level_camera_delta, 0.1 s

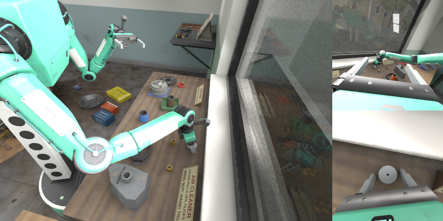R 140 661 531, 27 96 4, 13 0 -99, 74. L -163 297 858, 57 7 -82, -81 -14 -57, 110. Camera 1414, 2 64 77, 100 -2 0

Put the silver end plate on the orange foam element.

R501503500499500499475 L501500500
